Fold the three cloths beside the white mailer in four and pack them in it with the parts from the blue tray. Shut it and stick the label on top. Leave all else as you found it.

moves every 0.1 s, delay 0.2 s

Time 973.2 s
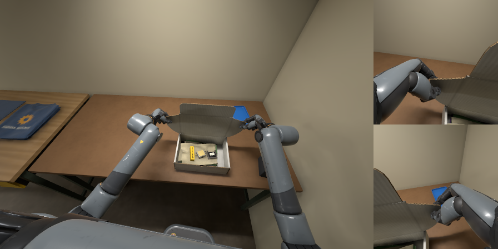C549 R569631365446576536553497585000t516538623i524550625m506545563r487542557e572621240 L475631375559576528540503408000t516463622i524451624m506455564r487458557e425620256 E509549

R496500496500508501500e496502493 L504500493500491500500
R496500496500508501500e495502493 L505500493500490500500
R495500497501508500500e493502494 L506500493501491499500e513503492
R494500498501507500500e494502495 L506500493501491499500t506488496i499517492e506501495
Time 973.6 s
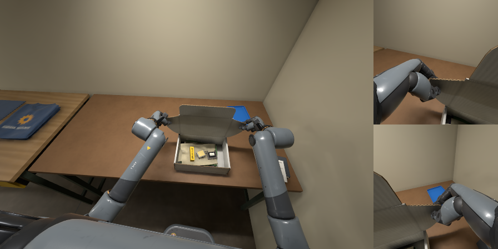C549 R569631363451576543564498577000t515539623i524550625m506545563r486543556e570622237 L475631372553576537554503416000t515461622i524450624m506455564r486457556e432623252 E509549

R493500498501506500500e496501496 L506500494500493500500e501500498
R494500499501504500500e499500497 L506500495500495500500e500500500
Rt507517494e499500499 Le500500501
L506500499
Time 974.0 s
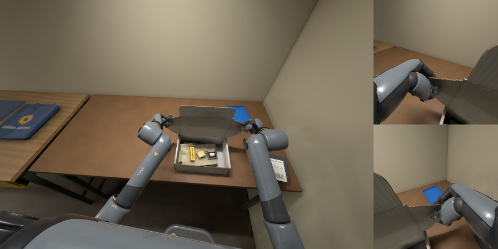C549 R568631362455576548571497571000t514539622i524550625m506545563r486543556e568623235 L475631370549576543563503422000t515460622i524449624m506455564r486457556e433623251 E509549

R496500501500500501500
hold
hold
R495500500502500500500e502500498 L506499499501501499500t507490496i498519490
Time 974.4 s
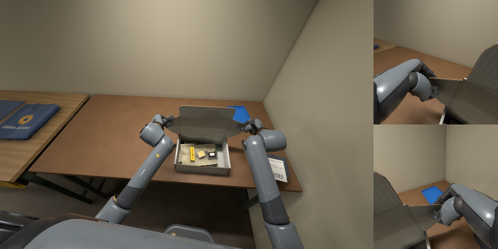C549 R568631362455576548572498570000t514539622i524550625m506545563r486543556e568623235 L475632370548576544564503424000t515460622i524449624m506455564r486457556e433623250 E509549

R494500500t508516494e505499497 L507500498501500499500
R493500500502500500500e505499497 L508500497502500499500i499518491e499500498
R492501501503500500500e503500496 L509500496502500499500e496499499
R491501500504500500500e499501495 L509500496502500499500e498500498
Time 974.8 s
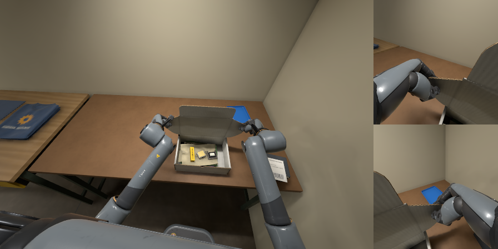C549 R568631362456575549572497569000t514540622i524550625m506545563r486543556e571622234 L476632370548575545565503424000t515460621i524449624m506455564r486457556e433623250 E509549

R491501500504500500500e496501495 L509500496503500499500e502500496
R490501500504500500500t509515494i498480490e497501495 L510500496503500499500t508491498e500500497
R490500500503500501500e499500496 L511500496503500498500e498500499
R490500499503501501500e501500497 L511501497502500498500e500500499
